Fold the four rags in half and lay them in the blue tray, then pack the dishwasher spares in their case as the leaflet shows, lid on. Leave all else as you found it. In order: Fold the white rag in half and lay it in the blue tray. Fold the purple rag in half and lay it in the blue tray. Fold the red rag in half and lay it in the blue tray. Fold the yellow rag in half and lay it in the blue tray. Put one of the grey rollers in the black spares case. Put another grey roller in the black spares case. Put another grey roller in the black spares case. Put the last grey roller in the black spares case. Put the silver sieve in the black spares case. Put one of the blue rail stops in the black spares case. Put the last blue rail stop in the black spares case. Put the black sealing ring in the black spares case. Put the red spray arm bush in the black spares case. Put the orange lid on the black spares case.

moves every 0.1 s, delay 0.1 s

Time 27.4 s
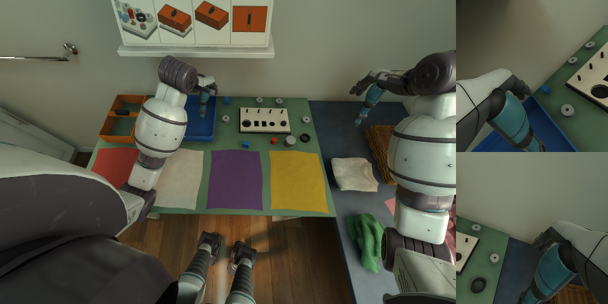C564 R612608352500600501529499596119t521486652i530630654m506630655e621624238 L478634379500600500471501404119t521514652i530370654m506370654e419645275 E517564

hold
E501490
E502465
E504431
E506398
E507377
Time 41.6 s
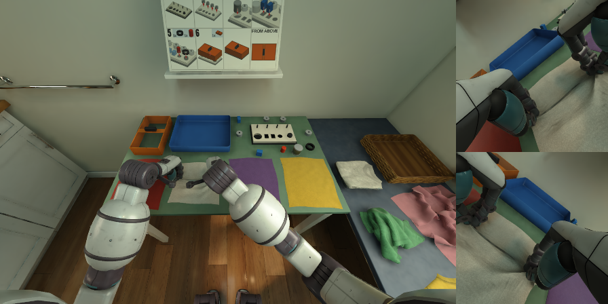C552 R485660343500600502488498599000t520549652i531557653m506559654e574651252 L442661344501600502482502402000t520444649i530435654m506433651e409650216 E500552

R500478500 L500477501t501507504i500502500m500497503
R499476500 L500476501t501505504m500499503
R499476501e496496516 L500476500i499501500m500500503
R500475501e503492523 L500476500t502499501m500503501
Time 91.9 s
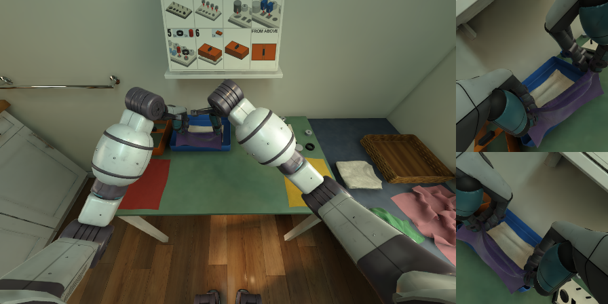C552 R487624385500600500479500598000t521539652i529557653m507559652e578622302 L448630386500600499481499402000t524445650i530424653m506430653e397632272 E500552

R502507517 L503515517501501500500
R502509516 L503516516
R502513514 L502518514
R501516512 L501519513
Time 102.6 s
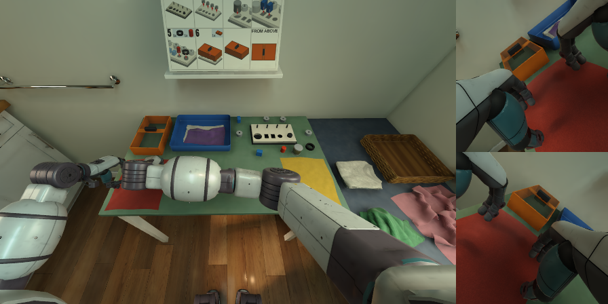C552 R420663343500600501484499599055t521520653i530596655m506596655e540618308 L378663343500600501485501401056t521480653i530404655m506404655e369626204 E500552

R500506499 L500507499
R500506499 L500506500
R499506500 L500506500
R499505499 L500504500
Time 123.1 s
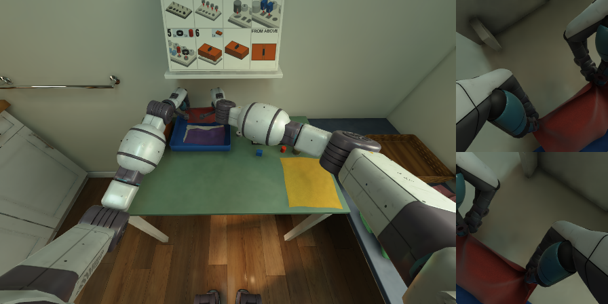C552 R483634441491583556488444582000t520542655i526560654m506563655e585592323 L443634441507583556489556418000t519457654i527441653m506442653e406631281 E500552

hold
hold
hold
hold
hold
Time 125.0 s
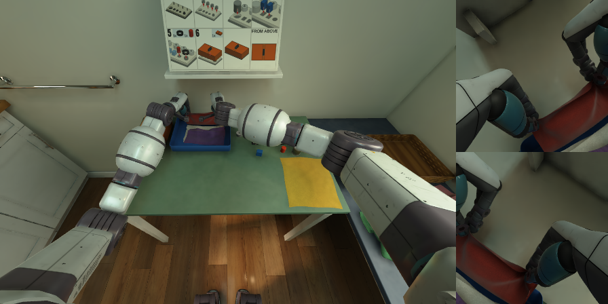C552 R483639436493587548487451586000t520542655i526561654m506563655e587591322 L443639435507587548488549414000t519457654i527441653m506442653e404632279 E500552

R500508497 L500508498
R500507499499500500500 L500507500499500500500
R500507500 L500506501
R500505501e499499501 L500505500
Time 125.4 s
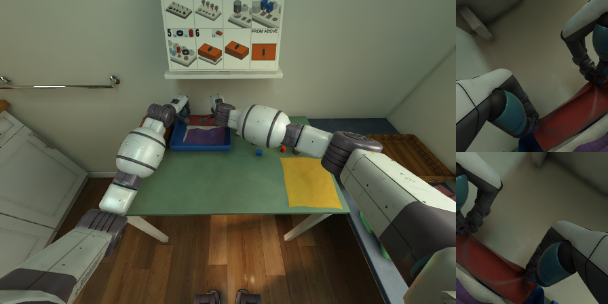C552 R483642435493588547487453587000t520542655i526561654m506563655e586592322 L443642434506588547488547413000t519457654i527441653m506442653e404632278 E500552

R500502501 L500502500
hold
hold
hold
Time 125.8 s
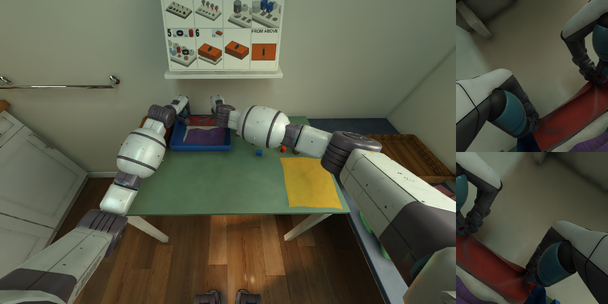C552 R483643435493588547487453587000t520542655i526561654m506563655e586592322 L443643434506588547488547413000t519457654i527441653m506442653e404632278 E500552

hold
R500500501 L500500502
R500500503 L500500503
R500500505 L500500505
R500500507 L500500506
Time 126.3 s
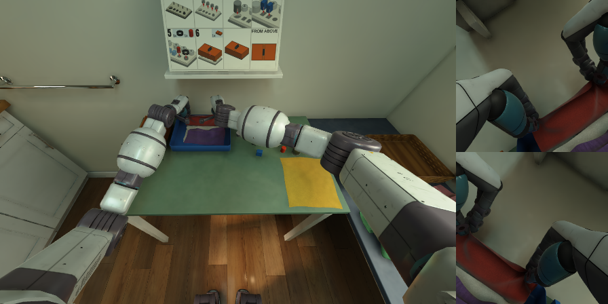C552 R483643436493588546487453587000t520542655i526561654m506563655e586592323 L443643435506588547488547413000t519457654i527441653m506442653e405632279 E500552

R500501507 L500501507
R500502507 L500503507
R500504505 L500505506
R499505504 L500505504
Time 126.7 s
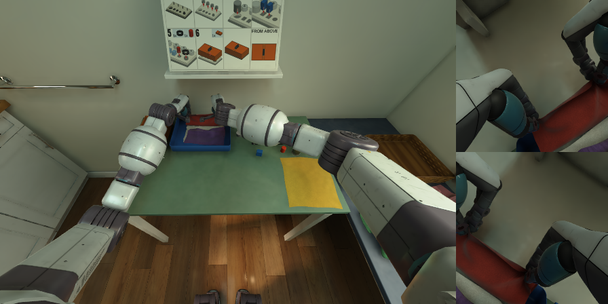C552 R483644439493588546487453587000t520542655i526561654m506563655e584592323 L443644438506588547488547413000t519457654i527441653m506442653e406631281 E500552

R500505502 L500505502
R500504501 L500504501
R500503499 L500503499
R500504496499500500500 L500503496499499500500
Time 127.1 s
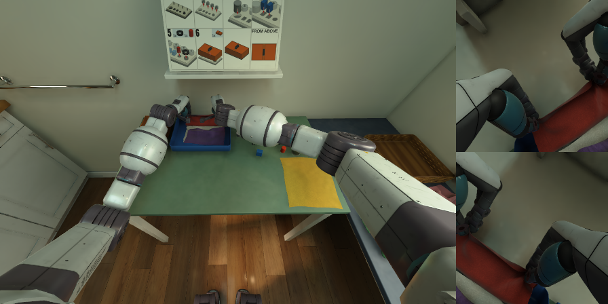C552 R482645439493588546487453587000t520542655i526561654m506563655e583593323 L443645439506588547488547413000t519457654i527441653m506442653e406631281 E500552

R500505493498500500500 L500504493498499500500
R500506491498500500500 L500505491498500500500
R500507491498500499500e503500500 L500507491498500501500
R500507491498500499500e503499500 L500508491498500501500
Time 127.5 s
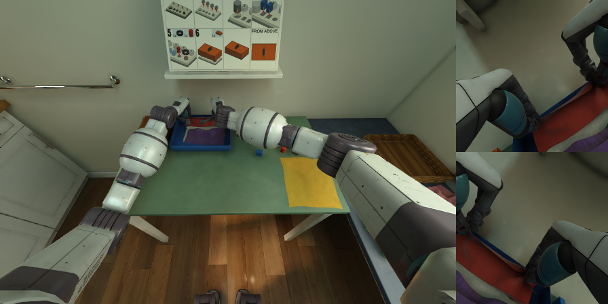C552 R483648436493590544487455589000t520542655i526561654m506563655e584593322 L443648435506589544488545411000t519457654i527441653m506442653e406632279 E500552

R500505491498500500500 L500507491498500500500
R500506491498500500500 L500506491498500500500
R500508490 L500507490498500500500
R500507491498500500500 L500507490498500500500
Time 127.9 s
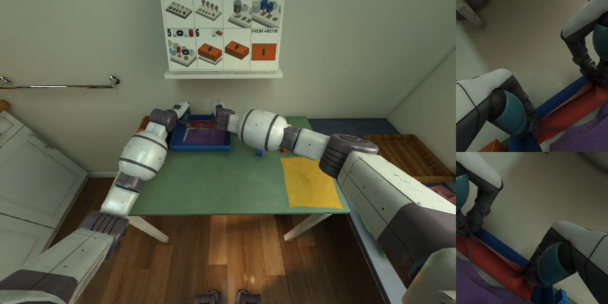C552 R483651432494590542486457589000t520542655i526561654m506563655e585594321 L443651431505591542488542410000t519457654i527441653m506442653e405634276 E500552

R500506491 L499507491
R500505491498500500500 L500506491498500500500
R500507489 L500506490
R500506490499500499500 L500506490498500500500
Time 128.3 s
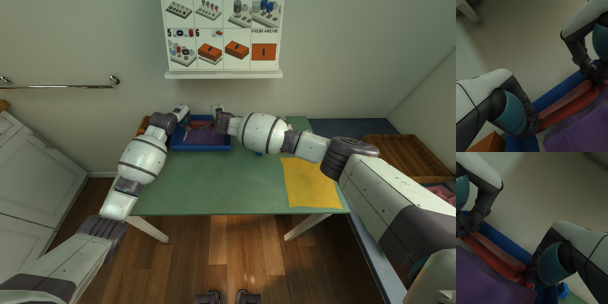C552 R483653428494591540487460590000t520542655i526561654m506563655e587596320 L443653427505591540488540409000t519457654i527441653m506442653e404635273 E500552

R500506490498500499500e503500499 L500506490
R500505490e503499499 L500504490499500501500
R500504491e503500499 L500504491498500501500
R500505492498500500500 L500504492
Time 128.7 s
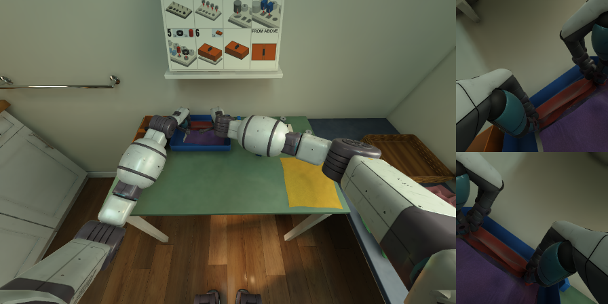C552 R483655424494592538486461591000t520542655i526561654m506563655e588596319 L443655423505592538488539409000t519457654i527441653m506442653e403636270 E500552

R500503495 L500504494
R500501497 L500502496
R499501497
hold
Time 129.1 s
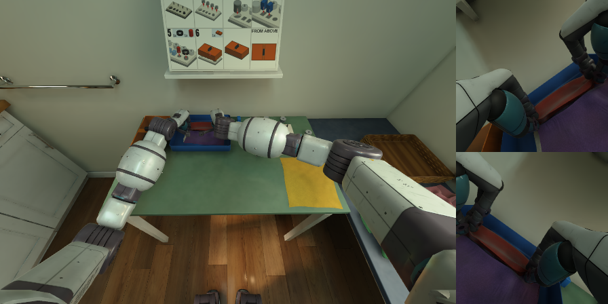C552 R483656422494593537486462592000t520542655i526561654m506563655e589596319 L443656421505593538488538408000t519457654i527441653m506442653e403637269 E500552

R500500500
hold
Lm501505497
R500500499t504525491i503492497m500498497 L500500499t504479493i502506497m500497499
R500500498t502503497i504510501m500512500 L500500498t502498498i502487502m500488501
R500500497t501487499i502521501m500517500 L500500497t502512500i503476501m500475502
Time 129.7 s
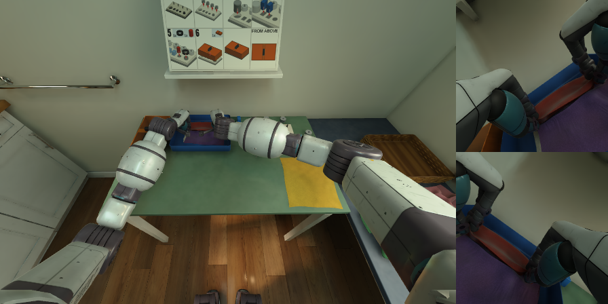C552 R483656421494593537486463592000t520542655i528561654m506564655e589597319 L443656421505593538488538408000t520456654i528438655m506439653e403637269 E500552

R500499496t501484499i501523500m500522500 L500499496t501517500i502478500m500478501
R500499494m500514500 L500499494i501484499m500486500
R500499493t500496499 L500499493t500505500i500494500m500494500
R500499493m500501500 L501499493i500499500m500498500
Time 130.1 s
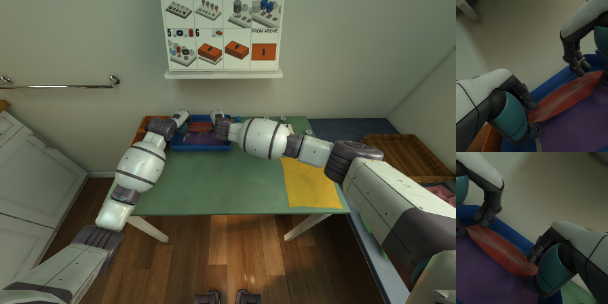C552 R483656419494593537486463592036t521529653i529585655m506586655e590597318 L443656419505593538488538408035t521470653i530414654m506415654e402637267 E500552

R500499494 L500499493
R500499494 L500499493
R500500493 L500499493
R500499493 L500499493
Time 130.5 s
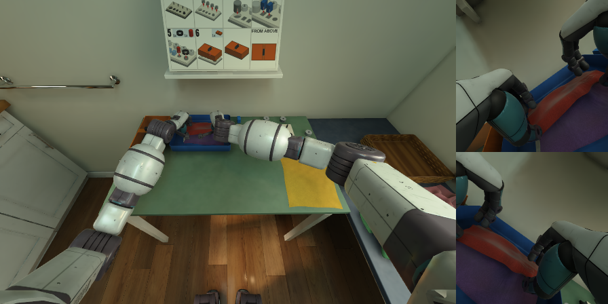C552 R483656417494593537486462592036t521530653i529586655m506587655e591598317 L443655416505593538488538408036t521470654i530414655m506414654e401638264 E500552

R500499493 L500500493
R500499493 L500499493
R500498493 L500498494
R500495493499500500500e504495501 L499494493499500500500
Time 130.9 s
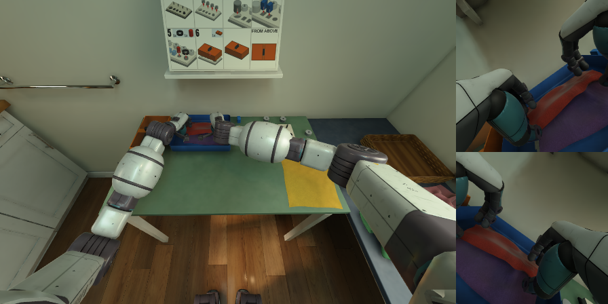C552 R483655414494593537486462592036t521530653i529586655m506587655e592598316 L443655413505593538488538408036t521470654i530414655m506414654e401639262 E500552

R500490492498500500500 L499490492497500500500
R501484488496500499500 L499484489495501501500
R502482484493500498500 L500482485494501501500
R502479481492499498500 L500480481492501501500
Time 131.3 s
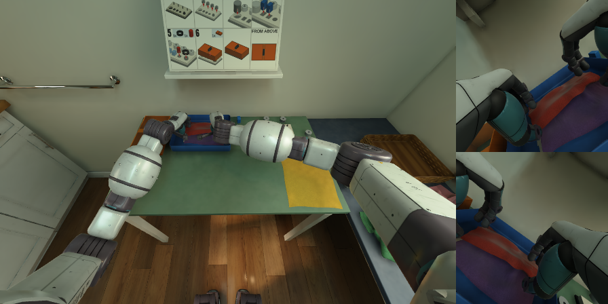C552 R483651409495594534486466593036t521530653i529586655m506587655e595595317 L443651409504594533487533407036t521470654i530414655m506414654e397637262 E500552

R502481479490499499500e509484506 L500482479490501501500
R502485477489499499500e508484506 L499484478489501502500
R502487478489498498500 L499488477489501502500
R502490480490498498500 L499490479490501501500
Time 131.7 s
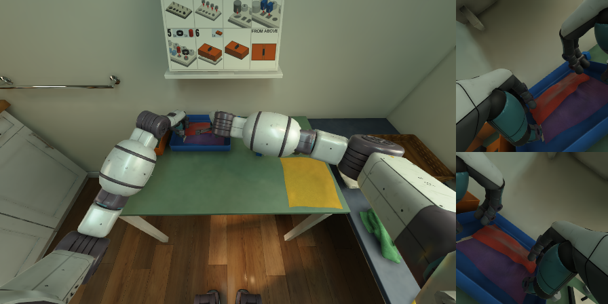C552 R484644400496598521484479596036t521530653i529586655m506587655e599589319 L443644400502598521485521403036t521470654i530414655m506414654e393634264 E500552

R501492482491499498500 L499493482491501501500
R501494487493500499500 L500494487493501501500
R500496491495500499500 L500497491495501501500
R500499495 L500499495497501500500
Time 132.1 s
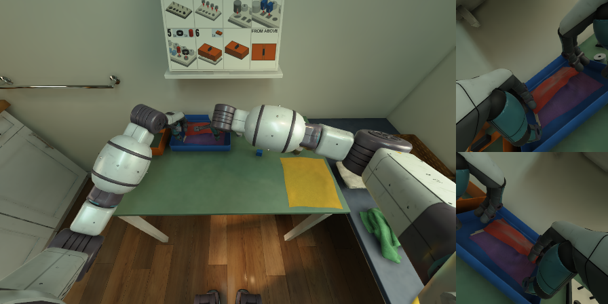C552 R485641393498599511483489598036t521530653i529586655m506587655e600587320 L442641393501599511484511402036t521470654i530414655m506414654e391632265 E500552

hold
hold
hold
R505500495t500498501i500502500m500501500 L504499495t500501500i500499500m500499500
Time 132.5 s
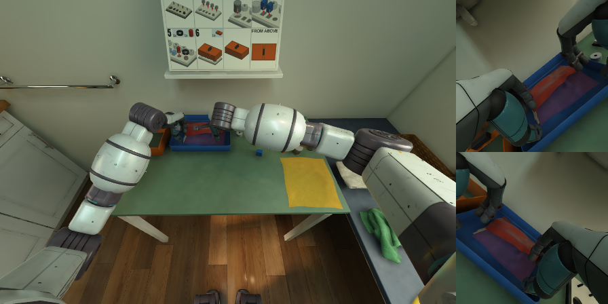C552 R485641392499600509482491598036t521530653i529586655m506587655e599587320 L442641392501600509483509402036t521470654i530414655m506414654e390632265 E500552

R509499489499500500500t500495501i500505500m500505500 L509499489499500500500t500505500i500495500m500495500
R515498482t500492500i500508500m500508500e519497492 L515498481t500508500i500492500m500492500
R520497477499500500500t500490500i500510500m500510500e524495489 L520497477499500500500t500510500i500490500m500490500
R528496471498500500500t500489500i500511500m500510500e531495484 L528496472498500501500t500511500i500490500m500489500
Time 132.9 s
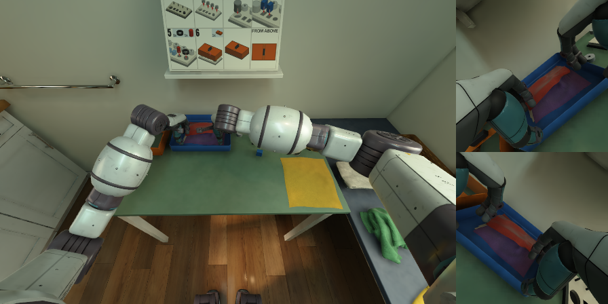C552 R490640386499600508482492598052t521522654i529595655m506595655e606586317 L448640385502600508483508402052t521478654i530406655m506406654e391634262 E500552

R533497468t500489500i500511500m500510500e536496480 L534497468t500511500i500489500m500489500
R538497468498500500500t500491500i500509500m500509500e539494478 L539497468498500500500t500510500i500490500m500491500
R540498469498500499500e539493476 L540497470498500500500i500494500
R541497472498500499500e539491473 L541496473
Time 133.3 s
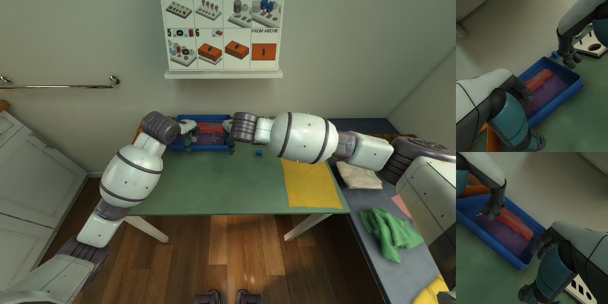C552 R505639372499600507482493598076t521510654i530606655m506606655e622584307 L463638372501600506483506402076t521490654i530393655m506394654e397638260 E500552

R542498474497500500500e539489471 L543498475498500501500
R544499477e539487469 L544499477
R546499479498501500500e538485467 L545499479498501500500
R546499481e537484465 L546499481
